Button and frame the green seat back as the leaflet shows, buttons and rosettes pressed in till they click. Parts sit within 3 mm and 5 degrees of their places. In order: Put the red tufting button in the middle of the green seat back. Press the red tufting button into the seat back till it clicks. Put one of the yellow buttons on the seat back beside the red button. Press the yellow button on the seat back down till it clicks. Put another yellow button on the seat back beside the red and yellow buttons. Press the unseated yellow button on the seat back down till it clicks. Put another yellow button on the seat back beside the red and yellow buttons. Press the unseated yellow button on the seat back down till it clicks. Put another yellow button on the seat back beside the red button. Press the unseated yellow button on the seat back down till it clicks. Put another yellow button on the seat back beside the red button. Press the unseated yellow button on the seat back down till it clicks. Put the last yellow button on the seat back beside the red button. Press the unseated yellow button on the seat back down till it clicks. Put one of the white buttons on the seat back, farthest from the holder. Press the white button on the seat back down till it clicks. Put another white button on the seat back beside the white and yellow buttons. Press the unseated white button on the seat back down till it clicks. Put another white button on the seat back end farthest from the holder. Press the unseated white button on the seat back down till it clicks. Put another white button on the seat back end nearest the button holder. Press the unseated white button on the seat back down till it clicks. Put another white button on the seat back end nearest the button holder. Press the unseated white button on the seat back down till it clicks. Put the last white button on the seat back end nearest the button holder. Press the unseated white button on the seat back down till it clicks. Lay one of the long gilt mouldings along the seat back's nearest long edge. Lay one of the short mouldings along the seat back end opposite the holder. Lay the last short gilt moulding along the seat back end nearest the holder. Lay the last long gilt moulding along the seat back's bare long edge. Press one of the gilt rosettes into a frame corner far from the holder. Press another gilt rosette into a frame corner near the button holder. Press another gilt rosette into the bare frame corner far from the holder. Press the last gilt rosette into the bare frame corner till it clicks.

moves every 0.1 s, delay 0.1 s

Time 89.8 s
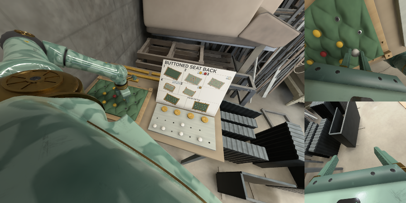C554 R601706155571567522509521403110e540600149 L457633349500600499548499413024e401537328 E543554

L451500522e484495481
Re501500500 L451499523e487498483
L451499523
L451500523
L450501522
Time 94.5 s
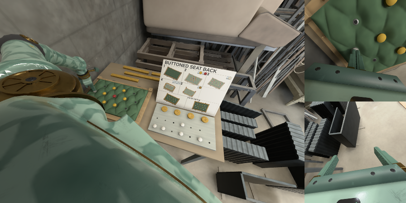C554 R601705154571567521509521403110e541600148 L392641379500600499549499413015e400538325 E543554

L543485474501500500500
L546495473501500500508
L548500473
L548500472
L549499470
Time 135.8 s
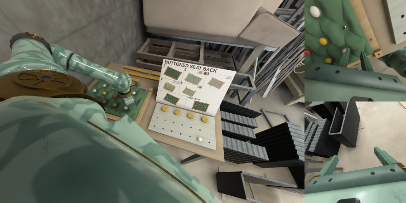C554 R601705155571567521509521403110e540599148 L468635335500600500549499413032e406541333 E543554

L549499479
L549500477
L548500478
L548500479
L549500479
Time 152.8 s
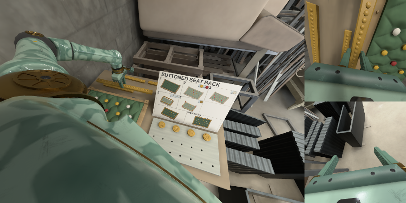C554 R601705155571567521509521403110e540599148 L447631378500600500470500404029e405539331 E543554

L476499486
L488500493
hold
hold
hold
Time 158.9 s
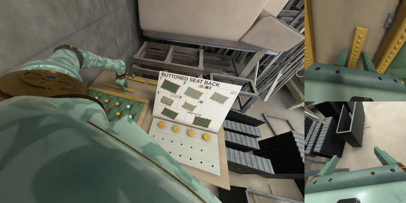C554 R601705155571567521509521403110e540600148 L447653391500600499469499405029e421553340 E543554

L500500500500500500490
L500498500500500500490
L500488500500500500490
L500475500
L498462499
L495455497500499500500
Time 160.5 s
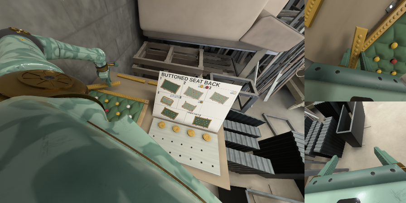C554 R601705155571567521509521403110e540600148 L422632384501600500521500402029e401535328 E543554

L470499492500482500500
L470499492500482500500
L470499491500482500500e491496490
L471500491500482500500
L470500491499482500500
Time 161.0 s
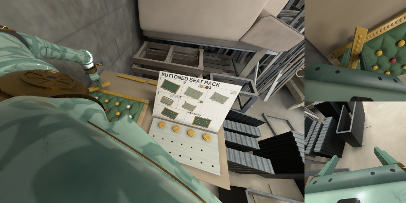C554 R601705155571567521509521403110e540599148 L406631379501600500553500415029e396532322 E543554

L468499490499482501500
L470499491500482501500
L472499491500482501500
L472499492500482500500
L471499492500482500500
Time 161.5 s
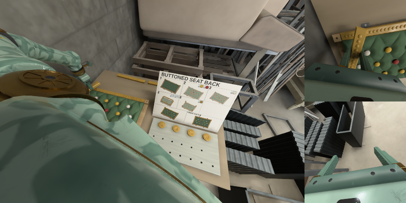C554 R601705155571567521509521403110e540599148 L388631374500600500581500442029e393529319 E543554

L471500491500482500500
L472500491500483501500
L478499493500487501500
L486499496499491500500
L493499498500495500500
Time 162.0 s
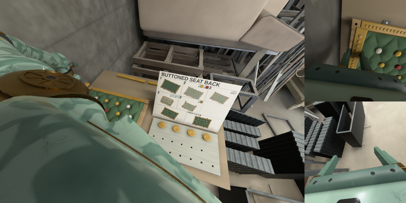C554 R601705155571567521509521403110e540599148 L375631370500600500594500466029e393529318 E543554

hold
hold
L500499500
hold
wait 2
L500511501503500498500
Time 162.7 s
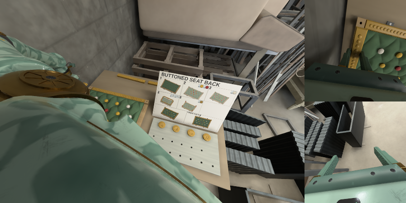C554 R601705155571567521509521403110e540599148 L373631369500600500596500471029e393529318 E543554

L500521503506500497500
L500523503
L499519501
L499513498
L499507495500500501500
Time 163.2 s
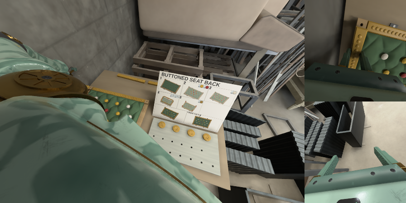C554 R601705155571567521509521403110e540599148 L373641370503600506596499471029e395535321 E543554

L498503494
L498501495
L500502497498500500500
L501503499
L500503500497500501500
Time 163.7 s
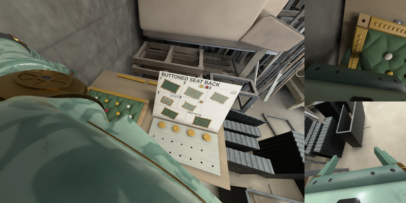C554 R601705155571567521509521403110e540599148 L372643368502600505596499471029e396536322 E543554

L499503500497500501500
L500504499498500501500
L500504499498500501510
L500502499499500500506
hold
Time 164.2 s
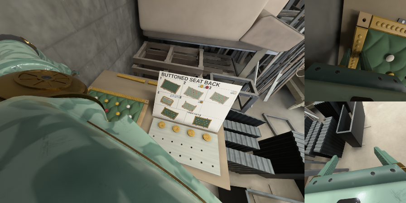C554 R601705155571567521509521403110e540599148 L371645368500600501596500471035e398538324 E543554

hold
L502500500
L502494500
L502484500
L500474500e483487480
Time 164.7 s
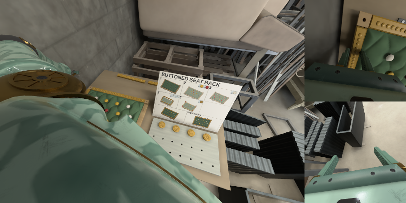C554 R601705155571567521509521403110e540599148 L372644368501600500596499471035e397538323 E543554

L500469500
L500474501
L500481501
L501491501
hold
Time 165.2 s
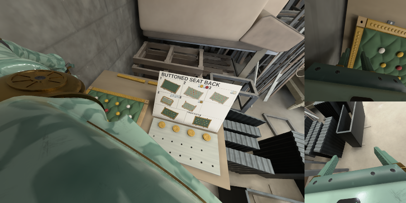C554 R601705155571567521509521403110e540599148 L372631369501600501596499470035e391531315 E543554

hold
hold
hold
L504500503500504500500
L509501507500509500500
L514501511500513500500
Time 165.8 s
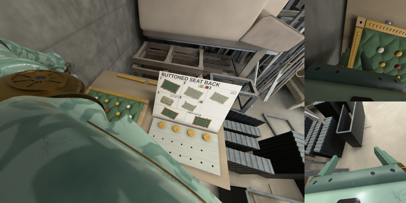C554 R601705155571567521509521403110e540599148 L373630370501600501595499468035e391531315 E543554

L517501514500516500500
L519502515500518501500
L519502516500519500500
L520502516500519500500
L520502516500518500500
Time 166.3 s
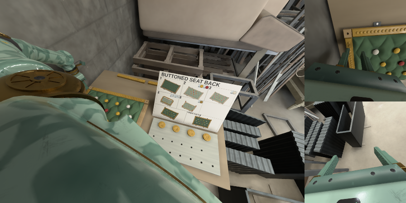C554 R601705155571567521509521403110e540599148 L382631377501600500581499441035e394534320 E543554

L520502516500519500500
L519502516500519500503
L518502515500518500500
L518502514500518500500
L518502514500519500503
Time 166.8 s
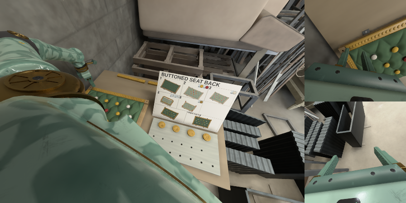C554 R601705155571567521509521403110e540599148 L393633386501600500555499417038e399537326 E543554

L518502515501518500505
L519502516501518500500
L518501515500518501500
L518501514500518501500
L517502514500517500504
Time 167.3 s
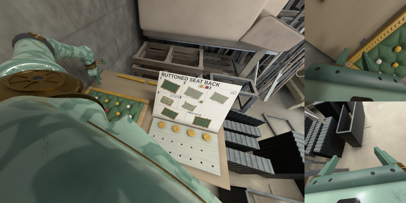C554 R601705155571567521509521403110e540599148 L403634394501600499522499403043e406540332 E543554

L514502511500514500500
L509501508500509500500
L504500504500505500500
hold
hold
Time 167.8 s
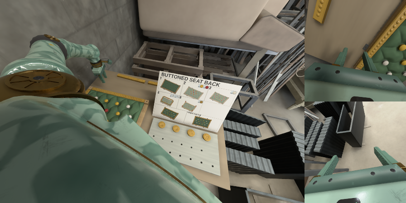C554 R601705155571567521509521403110e540599148 L409635399500600499500499400047e412543336 E543554

B500500499
B498502491
B496506475
L500500500 B494510458
B492514445
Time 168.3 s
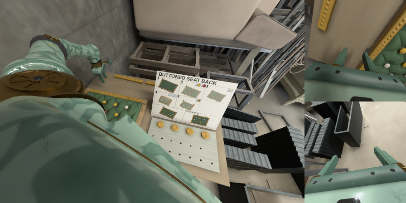C554 R601705155571567521509521403110e540599148 L409634399500600499500499400047e412543337 E543554

B490516438
B489517435
B490516437
B492513445
B494510458
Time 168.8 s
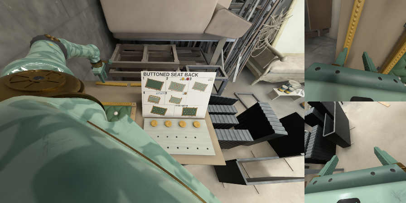C554 R601705155571567521509521403110e543599149 L409635399501600499500499400047e411543335 E543554

B496507474
hold
hold
hold
hold
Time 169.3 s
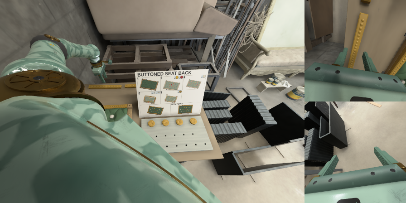C554 R601705155571567521509521403110e540599148 L409635399500600499500499400047e412543337 E543554

hold
L508504499
L518510498
L524518497
L523525497501501500500
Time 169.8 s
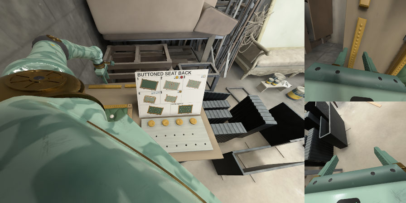C554 R601705155571567521509521403110e540599148 L414638398500600499500499400047e413544337 E543554

L514528498
L505527499
L500521500
L499514500
L500507500
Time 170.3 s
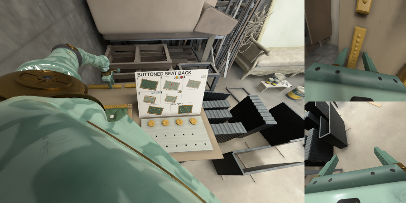C554 R601705155571567521509521403110e540599148 L419651397500600500499500400047e420552340 E543554

hold
hold
L500499500500500500460
L500499500500500500460
L500499500500500500462
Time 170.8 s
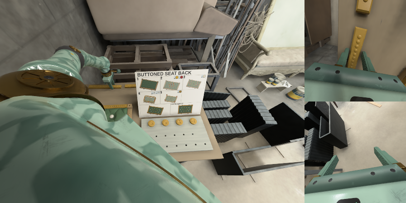C554 R601705155571567521509521403110e540599148 L419652397501600500499500400029e421553340 E543554

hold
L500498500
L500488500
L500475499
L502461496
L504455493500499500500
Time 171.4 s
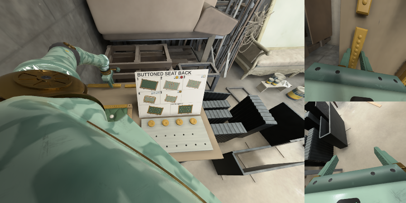C554 R601705155571567521509521403110e540599148 L419647397500600500499500400029e417549339 E543554

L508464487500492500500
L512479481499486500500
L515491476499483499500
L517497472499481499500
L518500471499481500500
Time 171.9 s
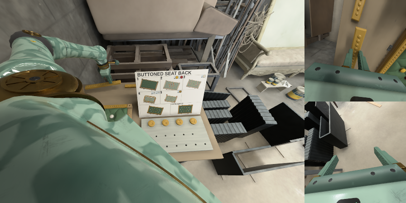C554 R601705155571567521509521403110e540599148 L424632389500600500517500401001e404538331 E543554

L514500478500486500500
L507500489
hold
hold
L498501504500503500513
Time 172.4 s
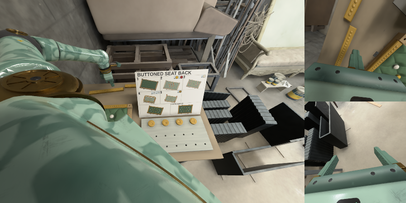C554 R601705155571567521509521403110e540599148 L430631380500600501536500407000e400536327 E543554

L496502508500507500535
L493504512500510500500
L492505514499512500519
L493505512499511500500
L495503509500508500500
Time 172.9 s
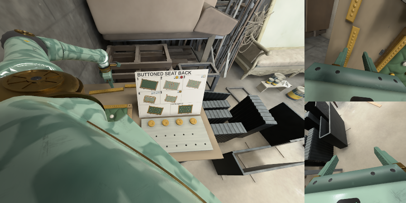C554 R601705155571567521509521403110e540599148 L427633385501600500523500403047e403538330 E543554

hold
hold
hold
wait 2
L500500500
hold
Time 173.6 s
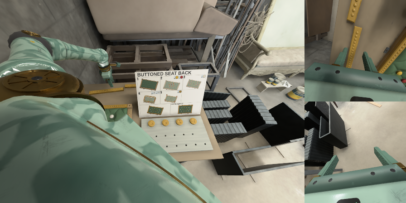C554 R601705155571567521509521403110e540599148 L426634388501600500516500401047e405539331 E543554

hold
L499512502500501500500
L498525504
L499533504500501500500
L500534502
L500527501
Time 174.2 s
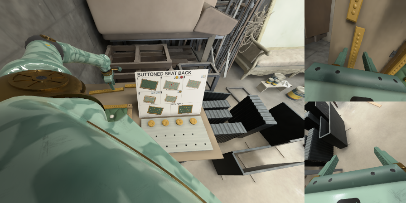C554 R601705155571567521509521403110e540599148 L426646389501600499515499401047e410543335 E543554

L499518500
L500509499
L500502500
hold
L500499500500500500460
L500499500500500500460
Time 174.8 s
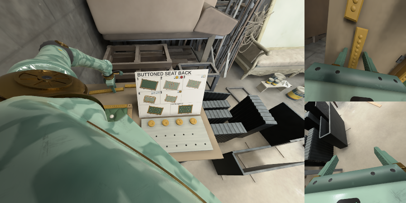C554 R601705155571567521509521403110e540599148 L425652389501600499515499401047e414548337 E543554

L500500500500500500460
L500500500500500500490
L500498499500500500490
L500488499500500500490
L500475499
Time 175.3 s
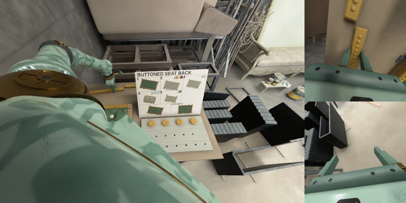C554 R601705155571567521509521403110e540599148 L426652389501600499515499401029e414548337 E543554

L502461497
L504455493500499500500
L507464487500493500500
L510478482500486500500
L514490477499482500500
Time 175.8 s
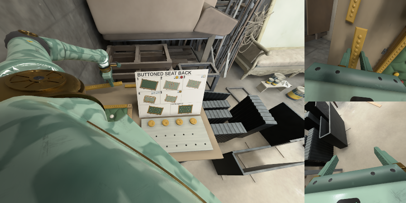C554 R601705155571567521509521403110e540599148 L428633385501600501522500403029e404538330 E543554

L516497474499482500500
L516499472499482500500
L516499471500481500500
L516500471500481500500
L517500471499481500500e494499494
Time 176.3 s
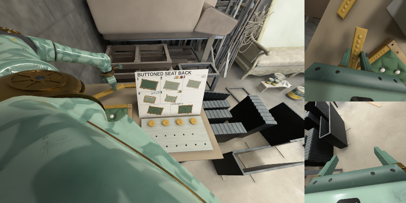C554 R601705155571567521509521403110e540599148 L436631370500600500555500416029e398535325 E543554

L517500471499481500500e495499495
L517500470500481500500e496498496
L517499470500482499500e497499497
L517500470499482499500e498501498
L516500472499481500500
